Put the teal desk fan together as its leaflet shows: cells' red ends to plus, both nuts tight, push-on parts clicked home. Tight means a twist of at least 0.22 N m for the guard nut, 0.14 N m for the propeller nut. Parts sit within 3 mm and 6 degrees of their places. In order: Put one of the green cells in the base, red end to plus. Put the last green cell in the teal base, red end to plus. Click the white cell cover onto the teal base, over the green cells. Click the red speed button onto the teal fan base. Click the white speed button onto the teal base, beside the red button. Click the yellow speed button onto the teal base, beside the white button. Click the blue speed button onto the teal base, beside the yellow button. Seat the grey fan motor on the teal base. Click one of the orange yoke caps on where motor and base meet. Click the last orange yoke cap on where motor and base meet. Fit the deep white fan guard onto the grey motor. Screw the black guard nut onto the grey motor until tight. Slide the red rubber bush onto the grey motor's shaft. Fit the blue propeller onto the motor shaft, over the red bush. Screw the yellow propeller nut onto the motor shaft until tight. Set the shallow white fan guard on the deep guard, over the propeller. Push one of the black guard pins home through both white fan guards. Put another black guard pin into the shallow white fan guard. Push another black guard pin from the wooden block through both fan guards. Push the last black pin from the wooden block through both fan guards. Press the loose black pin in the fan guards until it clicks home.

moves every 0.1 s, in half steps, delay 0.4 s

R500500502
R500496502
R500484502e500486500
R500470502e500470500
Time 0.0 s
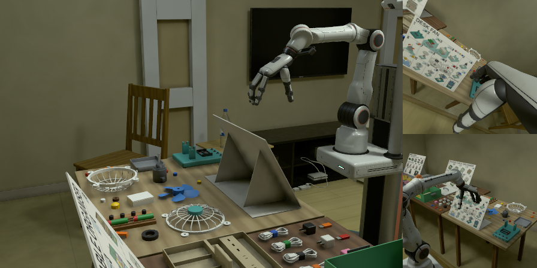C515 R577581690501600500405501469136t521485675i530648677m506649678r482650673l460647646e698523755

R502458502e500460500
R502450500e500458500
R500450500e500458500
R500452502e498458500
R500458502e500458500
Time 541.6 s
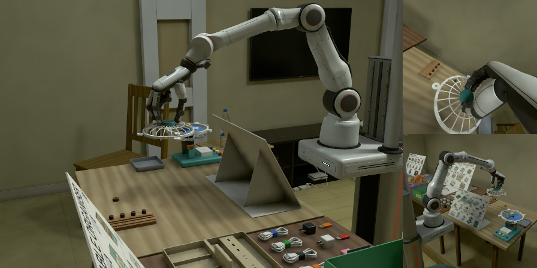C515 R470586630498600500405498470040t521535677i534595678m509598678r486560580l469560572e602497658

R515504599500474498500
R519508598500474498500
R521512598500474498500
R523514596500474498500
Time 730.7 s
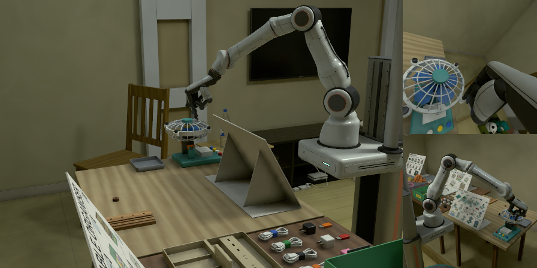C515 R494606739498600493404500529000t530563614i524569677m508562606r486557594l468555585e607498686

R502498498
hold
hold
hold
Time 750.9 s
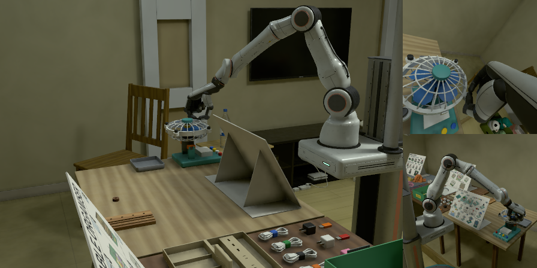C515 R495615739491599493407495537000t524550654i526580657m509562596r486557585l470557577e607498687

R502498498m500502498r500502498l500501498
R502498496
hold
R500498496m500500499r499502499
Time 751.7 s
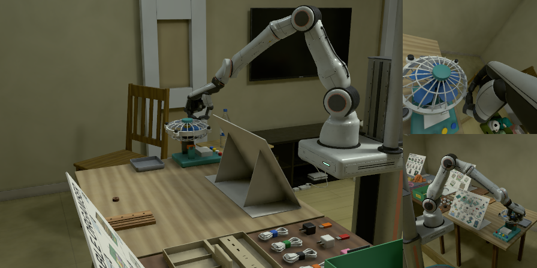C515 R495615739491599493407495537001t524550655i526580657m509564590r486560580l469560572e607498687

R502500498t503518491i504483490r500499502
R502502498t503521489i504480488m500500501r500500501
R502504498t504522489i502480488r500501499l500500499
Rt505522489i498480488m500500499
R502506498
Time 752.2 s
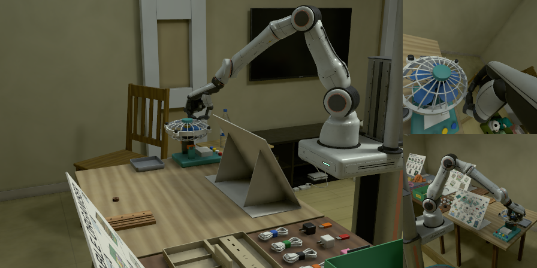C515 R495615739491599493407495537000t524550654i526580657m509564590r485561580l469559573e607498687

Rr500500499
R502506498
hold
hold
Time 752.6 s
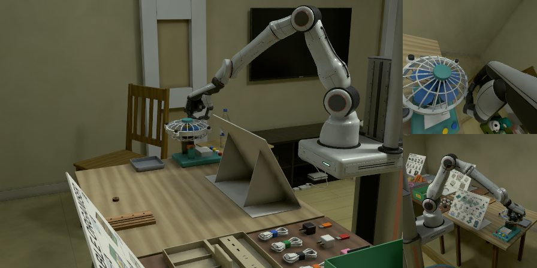C515 R495615739491599493407494537000t523550654i527580657m509564590r486561580l469559572e607498687

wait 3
R502508498
Rt506523488m500500499
R502510498
R502512498
R502514496
hold
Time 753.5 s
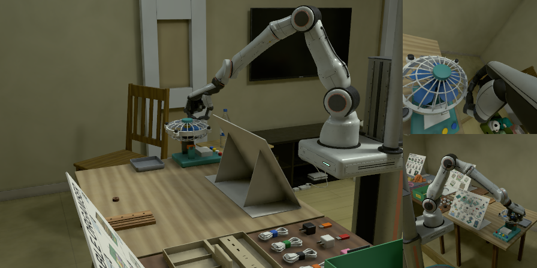C515 R495615739491599493407494537000t523551654i528580657m509564590r486561580l469559572e606498687

hold
hold
hold
hold
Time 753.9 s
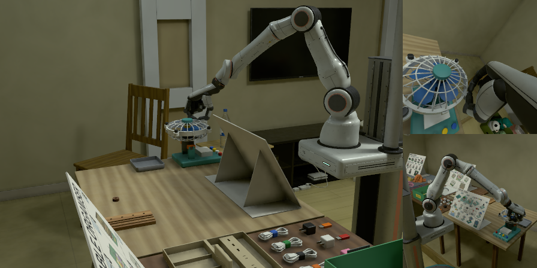C515 R495616739491599493407494537000t524550654i528580657m509564589r486561580l469559572e606498687

R500506498
hold
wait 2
R502508496
hold
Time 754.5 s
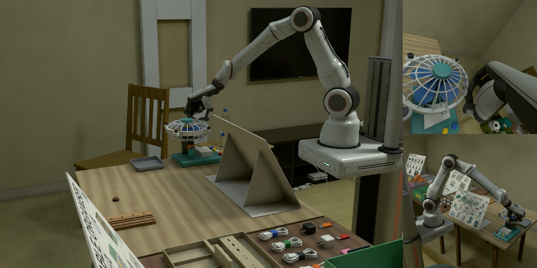C515 R495617739491599493407494537000t524550654i528580657m509564589r486561580l469559572e606499687

R502510496t506522489
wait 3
R502506496
R498498496
R498494496
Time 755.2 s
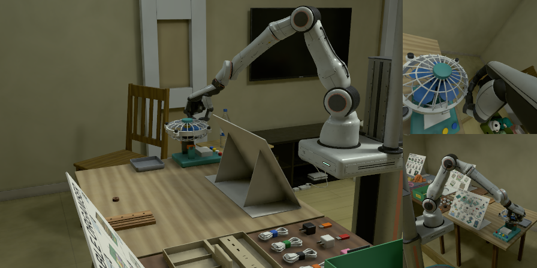C515 R495617739491599493407494537000t524550654i528580657m509564589r486561580l469559572e606499687

R500492496
hold
hold
hold
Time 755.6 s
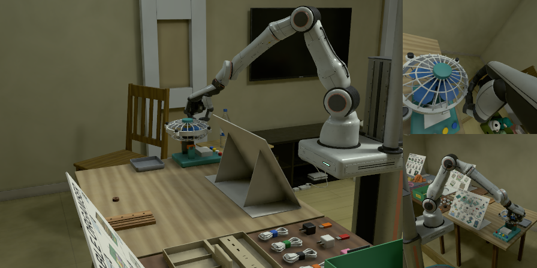C515 R495616739491599493407495537000t524550654i528580657m509564589r486561580l469559572e606499687

R502496498
hold
Rt506523488
hold
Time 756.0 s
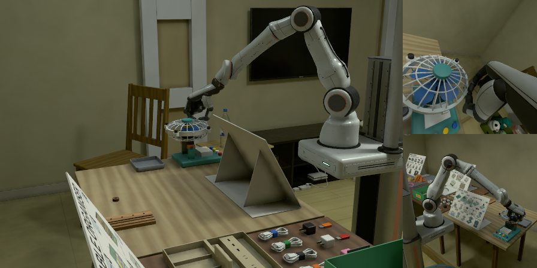C515 R495616738491599493407495537000t525550655i528580657m509564589r486561580l469559572e606499687

hold
R502496498
R502494498
hold
hold
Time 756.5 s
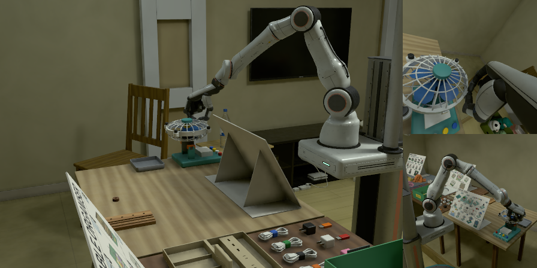C515 R495616738491599493407495537000t525551655i528580657m509564589r486561580l469559572e606499687

hold
hold
hold
hold
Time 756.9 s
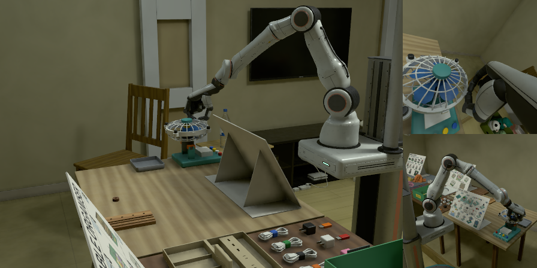C515 R495616738491599493407495537000t526550655i528580657m509564589r486561580l469559572e606498687

hold
R502494498
hold
hold
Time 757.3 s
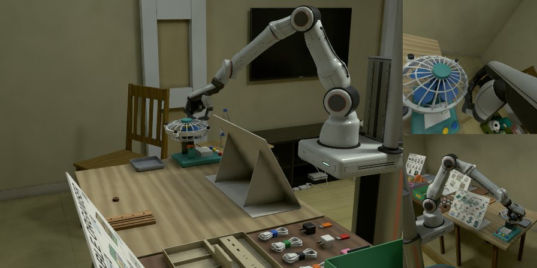C515 R495616738491599493407495537000t526550655i528580657m509564589r486561580l469559572e606498687

hold
R502500498
R502502498
R502504498
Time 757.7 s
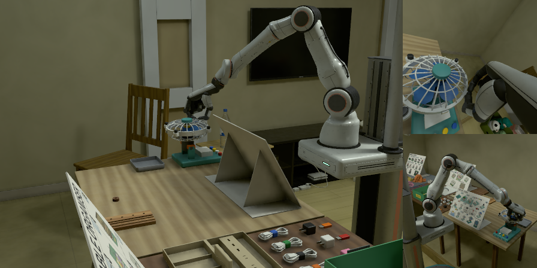C515 R495615739491599493407495537000t527550655i528580657m509564589r486561580l469559572e606498687

R502506498t503518491i502484491
Rt501506497i500494497
Rt500499500i499500500
Rt500498500i498501500
Rt501498500i500502500
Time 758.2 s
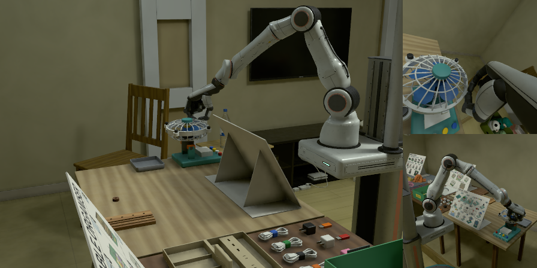C515 R495616739491599493407495537000t527550655i528580657m509564589r486561580l469559572e606498687

Rt501498500i500502500
Rt500495500i499507499m500499503r500499502l500499502
Rt498490500i497511499m500499508r500500505
Rt497489500i497508499m500497510r500498505l501498507
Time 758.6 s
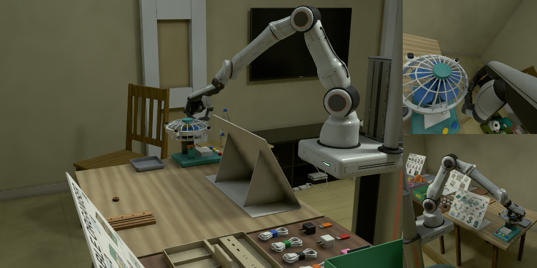C515 R495616739491599493407495537002t526549655i528581658m509564589r486561580l469559572e606499687

Rt498494500i498503500m500499510r500497509l501499505
R502496500t499502500m500500508
R502490500r500499507l501498504
R502482500m500501503r500500503l501498504
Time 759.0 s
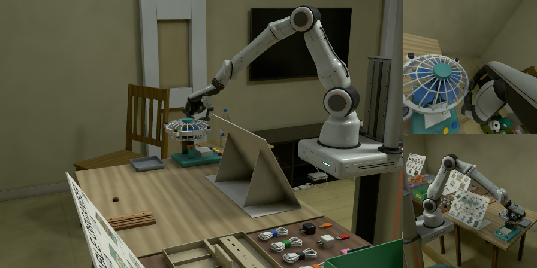C515 R495616738491599492407495537010t526544654i527588657m509563592r486560582l468558574e606499687

R502478498t500502500r500500503l501499504
R502482498
R502488498l500501502
Rm500500501
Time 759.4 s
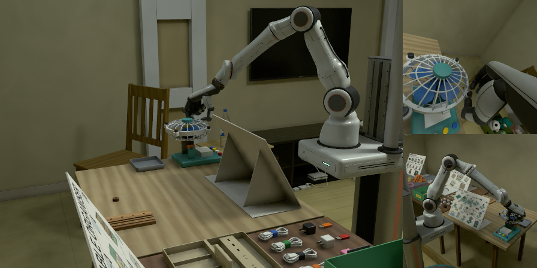C515 R495616739491599492407495537015t524540654i525591657m509561604r486557591l469556580e606499687

hold
hold
hold
hold
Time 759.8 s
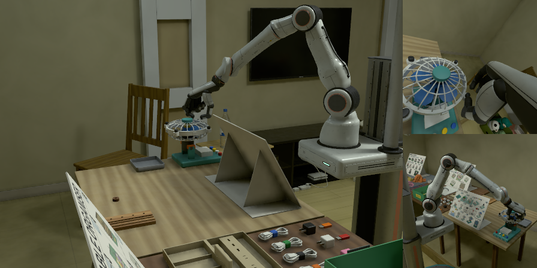C515 R495613739491599493407495537013t524542654i525591657m509562605r486557594l470555584e608498686

R500500500
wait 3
R500490496
R499482492
R495466484502498500500
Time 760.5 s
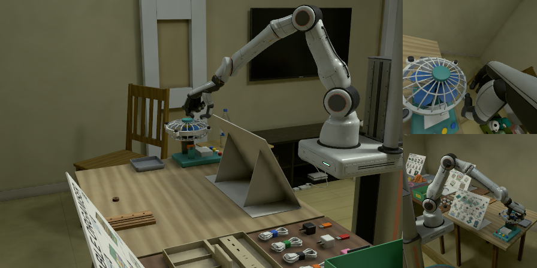C515 R495613739491599493407495537013t524542654i525591657m509562605r486557594l469556585e607498686

R490454471504496498500
R481446455506494498500
R472446438506490498500
R467466425508488497500
R466488421508488497500
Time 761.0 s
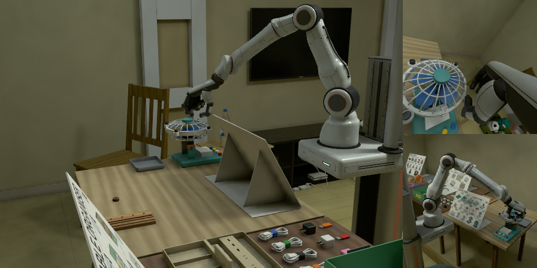C515 R494608736491599493407494536013t524542654i525591657m509562605r486557594l469556585e610496683

R471512434508490497500
R479524454504492498500
R490528475
R499522492500498502500
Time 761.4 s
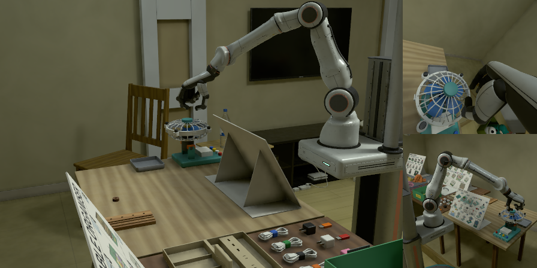C515 R488599723494600499404494529013t524542654i525591657m509562605r486557594l469556585e610495678

R504512498
hold
hold
hold
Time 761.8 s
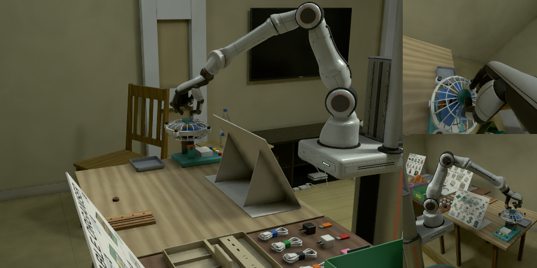C515 R484603715495600501403495524013t524542654i525591657m509562605r486557594l469556585e608496677

hold
hold
Rt501505499i501494498m500500498r500500498l501500499
Rt500501500i500498500m499500500r499500500l501500500
